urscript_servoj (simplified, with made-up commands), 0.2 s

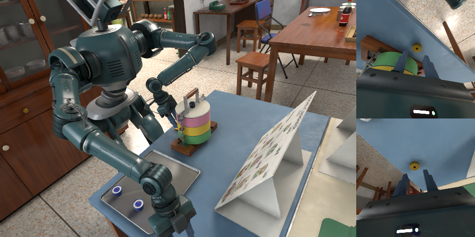R joints 85 33 -109 44 -88 51 -150, 680 -378 50, 37 -9 -92, 27 96 1, 40. L joints 89 12 -116 126 -120 88 -36, 319 53 49, 34 16 -93, -42 91 0, 41. Torso joints 349. Base. Camera 899 -582 667, -55 61 -57, 79 61 -11
right: servoj([1.4778, 0.5817, -1.9041, 0.7615, -1.5341, 0.8987, -2.6223])
right: rq_move(163)
left: servoj([1.5539, 0.2145, -2.0183, 2.1966, -2.0954, 1.5327, -0.6197])
left: rq_move(160)
set_torso([0.349])
set_base([0.000, 0.000, 0.0000])

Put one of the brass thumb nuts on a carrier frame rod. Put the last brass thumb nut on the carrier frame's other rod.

right: servoj([1.4438, 0.5652, -1.8989, 0.7277, -1.5300, 0.8748, -2.6356])
left: servoj([1.5237, 0.2064, -2.0492, 2.1728, -2.1354, 1.5162, -0.6135])
